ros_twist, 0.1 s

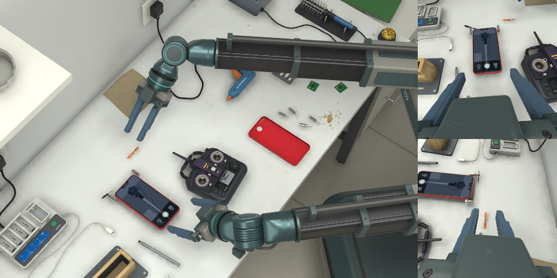R 873 -189 91, 50 50 -71, 71 -71 0, 30. L 777 57 95, 51 -51 -69, -71 -70 0, 80. Camera 862 709 1636, -10 -48 -87, -99 14 3

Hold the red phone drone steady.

right_twist: {linear: {x: -0.006, y: -0.001, z: -0.109}, angular: {x: 0.00, y: 0.00, z: 0.00}}
right_gripper: {position: 0.030}
left_twist: {linear: {x: 0.009, y: 0.002, z: -0.108}, angular: {x: 0.00, y: 0.00, z: 0.00}}
left_gripper: {position: 0.080}
